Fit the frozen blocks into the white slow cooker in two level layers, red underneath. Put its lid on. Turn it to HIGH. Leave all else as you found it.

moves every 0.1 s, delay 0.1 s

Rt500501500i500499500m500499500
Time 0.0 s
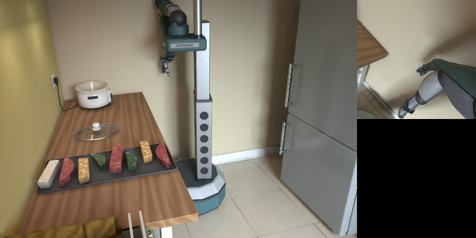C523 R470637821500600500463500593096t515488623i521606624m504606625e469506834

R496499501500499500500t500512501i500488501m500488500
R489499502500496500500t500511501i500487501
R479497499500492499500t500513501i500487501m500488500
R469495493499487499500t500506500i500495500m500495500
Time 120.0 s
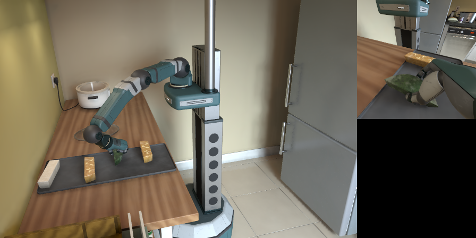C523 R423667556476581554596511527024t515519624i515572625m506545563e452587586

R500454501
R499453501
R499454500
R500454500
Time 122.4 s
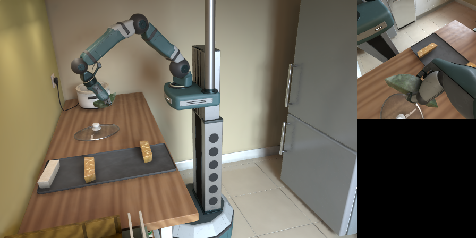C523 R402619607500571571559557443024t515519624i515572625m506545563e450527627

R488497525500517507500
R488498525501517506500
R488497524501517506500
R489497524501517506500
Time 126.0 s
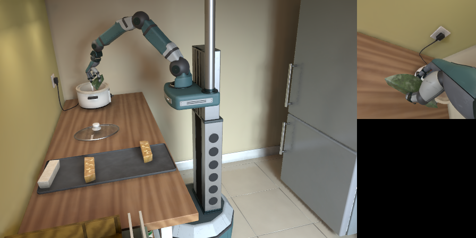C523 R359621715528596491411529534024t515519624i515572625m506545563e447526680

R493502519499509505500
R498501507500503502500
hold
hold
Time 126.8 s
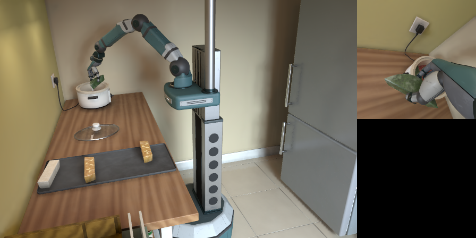C523 R354623730513598485419519555024t515519624i515572625m506545563e445530686

R488504535498516510500
R488504535498516510500
R487505536498516510500
R487505536498515510500
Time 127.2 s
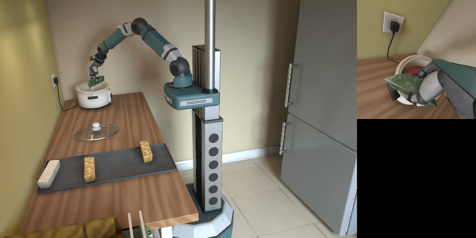C523 R348625744494598481432510573024t515519624i515572625m506545563e443535692

R487506536497515511500
R487505536497515511500
R488505536497515511500
R487506536497515512500t503520496
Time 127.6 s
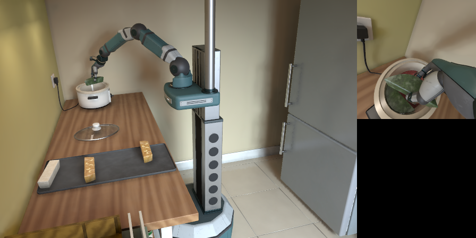C523 R342627760475595480449504586024t514519624i515572625m506545563e440543699

R487506537497514512500
R487506537497513512500
R487506535497513512500
R489506532497512512500
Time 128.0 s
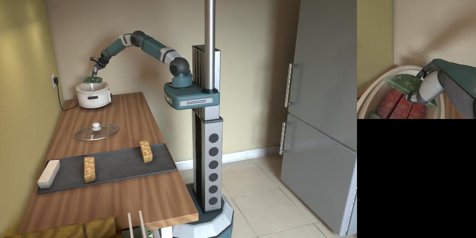C523 R336630776455588484467501595024t515519624i515572625m506545563e438554706

R492504524498508509500
R495502515499505506500
R498500507
hold
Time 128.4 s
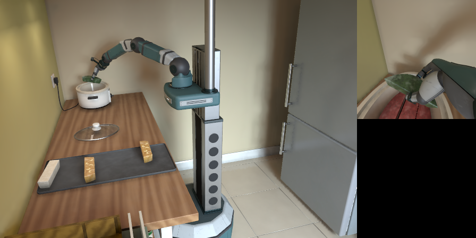C523 R332631785444582487478500598024t515519624i515572625m506545563e436564710

hold
hold
R500504502
R500511503500500499500
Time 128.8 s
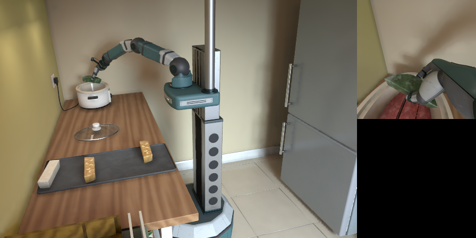C523 R332632785443582487478500598024t515519625i515572625m506545563e436565710

R499521502
R499529500
R500531500
R500528500
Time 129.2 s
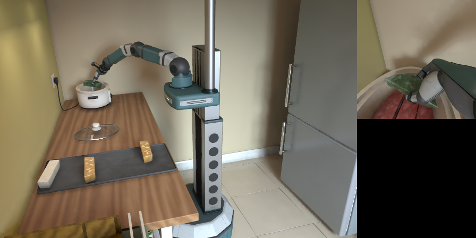C523 R332640786444582487478501598024t515519624i515572625m506545563e435571711

R501523500
R500517499
R500513499
R501510500
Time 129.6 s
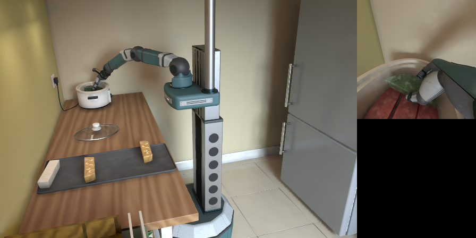C523 R332650786444582487478500598024t515519625i515572625m506545563e434578712

R501506500
R500503500t501515497i501486497
Rt500505499i501495499
Rt499499500i500501500
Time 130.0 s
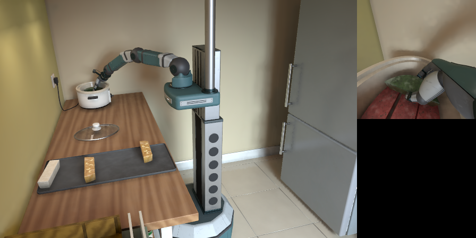C523 R332653786444582487478500598024t516519624i515572625m506545563e434580712

Rt499496500i500503500
Rt499494500i500504500
Rt500494500i500506500m500499505
Rt500497500m500498507
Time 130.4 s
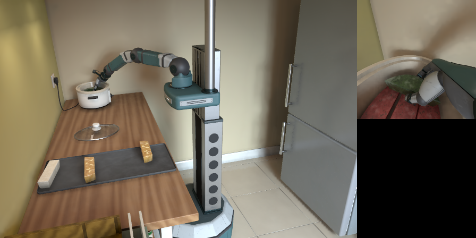C523 R332654786444582487478500598031t515515624i515576625m506545563e434580712

R500499500i500503500m500499509
Rt500501500
Rm500501504
hold
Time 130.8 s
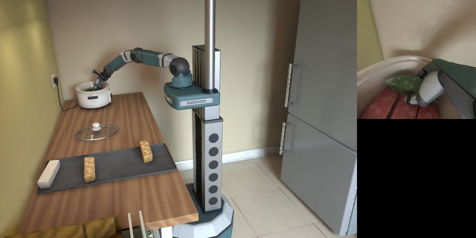C523 R332653786444582487478500598034t515513624i515580625m506543572e434580712

Rm500500502
hold
R500499500
R500494500
R500488499501499500500
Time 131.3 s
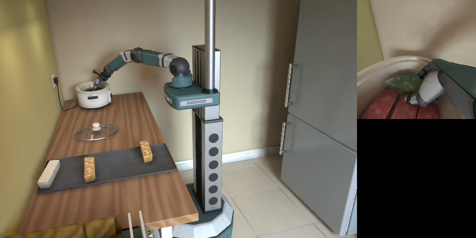C523 R332653786444582487478500598033t515513624i515580625m506543574e434580712

R502482496502498500500
R503480491503497500500
R505486481507494501500
R508493472510492502500
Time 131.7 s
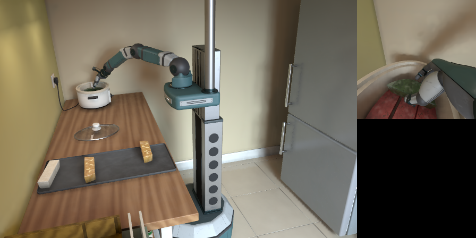C523 R333647784445582488476498597033t515513624i515580625m506543574e435572711

R510496468512491502500
R509498469512491502500
R506506476509493501500
R503514485505496500500
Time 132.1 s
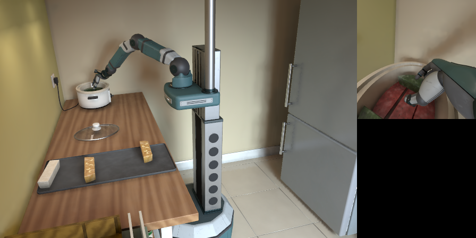C523 R336644772443582495464480591033t515514624i515580625m506543574e436558706

R501519492
R500519498
R498514505
R497507511500501500500
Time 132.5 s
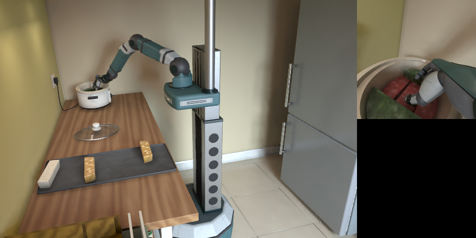C523 R337651768444583497461476589033t515514624i515580625m506543574e435560706

R497503514500502500500
R496500515
R496500515500502500500
R497500515
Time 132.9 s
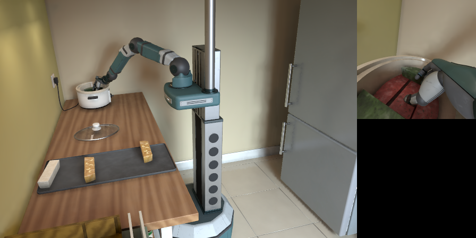C523 R336653774444583498462476590033t515514624i515579625m506543574e434565708

R497500514
R498500511500501501500
R499500506
hold
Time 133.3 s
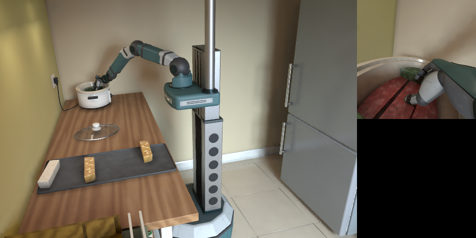C523 R335653779443582499464476590033t515514624i515579625m506543574e434569710

R500499501500500500500
hold
R500499500
R501494498
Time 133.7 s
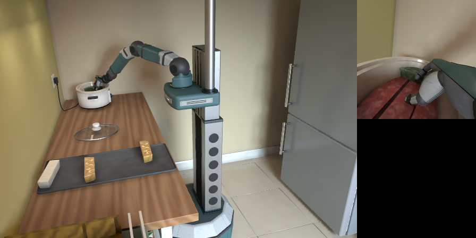C523 R334653780443582499464476590033t515514624i515579625m506543574e434569710

R501486496
R501474496
R502465496500499499500
R507464487502496494500
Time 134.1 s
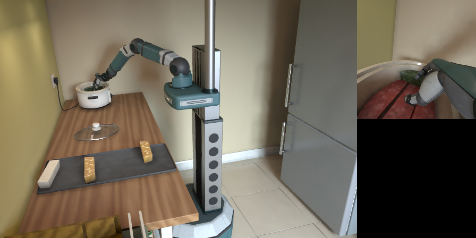C523 R335647779443582499464476590033t515514624i515580625m506543574e435564709

R514469474503492489500t500495500i500505500
R520483462505489485500
R524497456505486483500
R526504453505484482500
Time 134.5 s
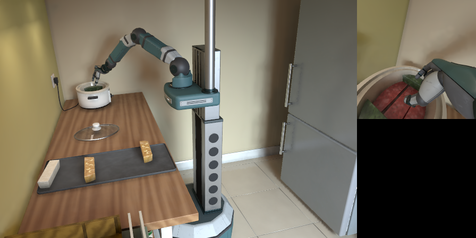C523 R340635769455589498452478585038t515510625i515583625m506543574e440548703

R526505452505483482500
R526505452505482482500
R526506451505481482500
R526506451505480483500
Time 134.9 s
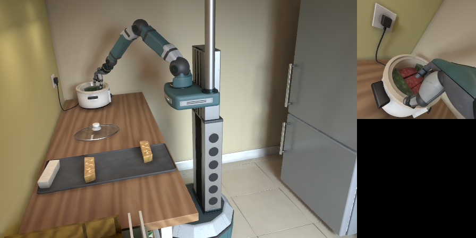C523 R352637749480598497429488569040t515509624i515585625m506543574e444536695

R526506451505479484500
R526506452504479484500
R525506453504478484500
R524506453504478485500
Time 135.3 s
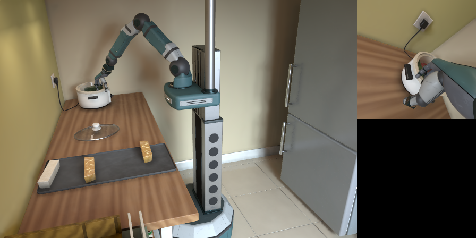C523 R364640728504600501410503544040t515509624i515585625m506543574e447528686

R525507453503478486500
R525507454503477486500
R524506455503476487500
R523506456503476488500
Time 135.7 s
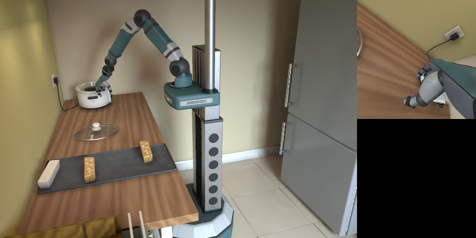C523 R373642712521597509403519518040t515509624i515585625m506543574e450523679

R523506456502477488500
R523505457502477488500
R524506458502476489500
R523506459502475489500
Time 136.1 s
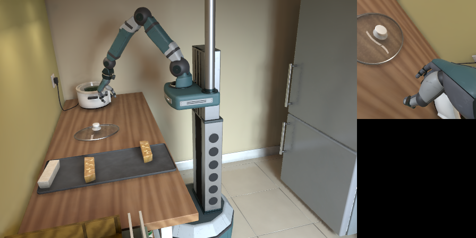C523 R384644691533591524409538481040t515509624i515585625m506543574e451521671

R522505459502475490500
R522505460501476490500
R523505461501476491500
R522505462501476491500
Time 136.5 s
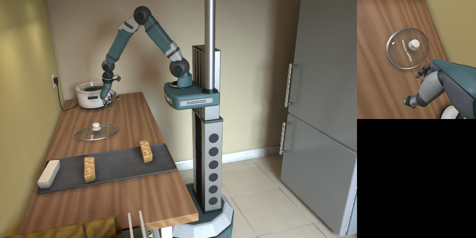C523 R394646675534585539429551452040t515509624i515585625m506543574e451519664

R522505463501475491500
R522505465501475491500
R522505466501476492500
R521504466501476492500
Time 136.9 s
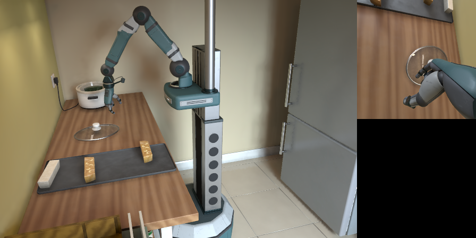C523 R403648659528581552458559431040t515509624i515585625m506543574e451519656

R521504467501475492500
R521504468501475492500
R521504469501476492500
R520504470501476492500
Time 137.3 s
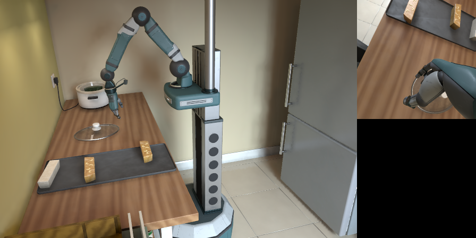C523 R411650644516578561493563422040t515509624i515585625m506543574e452520647

R520504471501476492500
R520504472501475492500
R519504472501475492500
R519504472501476492500
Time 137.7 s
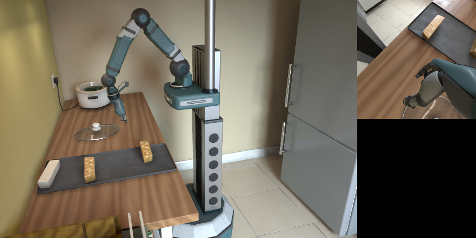C523 R419651630501576565529562427040t515509624i515585625m506543574e452522637

R519504473501476492500
R520504473501475491500
R519503473501476491500
R519504472502476491500
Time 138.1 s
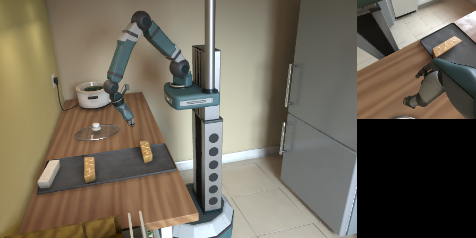C523 R427653617486576564561557445040t515509624i515585625m506543574e454525626

R519504471502476491500
R519504471502476491500
R519504471502476491500
R519504470502476490500
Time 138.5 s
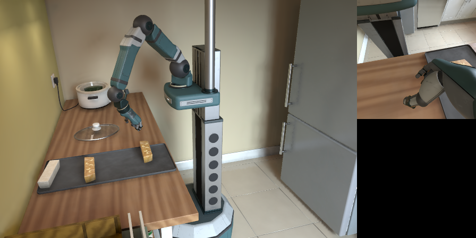C523 R434654605475576560581550470040t515509624i515585625m506543574e458529614

R520504470503476490500
R520504469503477490500
R520504468503477489500
R521504467504477489500
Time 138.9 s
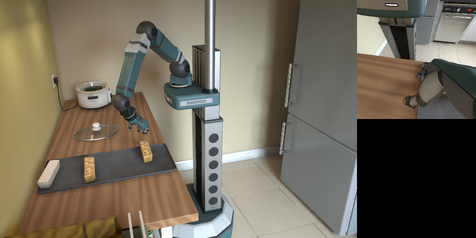C523 R443656589466579550593536507040t515509624i515585625m506543574e463536603

R521504466504478489500
R520504468504480489500
R517503472504482490500
R512502480503488493500
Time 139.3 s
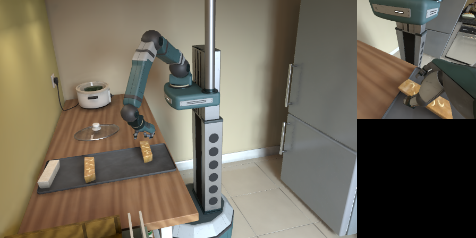C523 R452658574464583543590519539040t515509624i515585625m506543574e470545591

R507502488502493496500
R503501495500497498500
hold
hold
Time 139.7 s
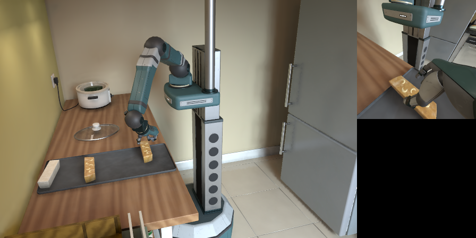C523 R456659567465584541585510551040t515509624i515585625m506543574e472550587

R500500500500500500500
R500501500
R499504500
R498509499
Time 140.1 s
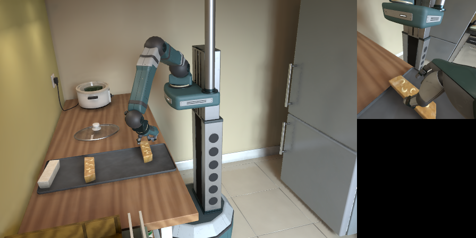C523 R456659567465584541585511551040t515509624i515585625m506543574e472550587

R498515499
R499519500
R500518500500500500500
R500515500
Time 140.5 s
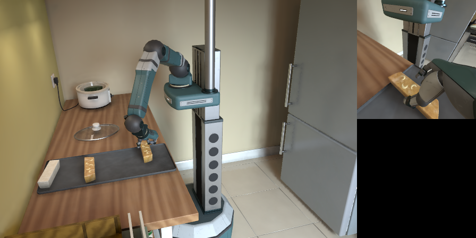C523 R455665567465584541585510551040t515509624i515585625m506543574e471555585

R500512500
R500509500
R500506500
hold
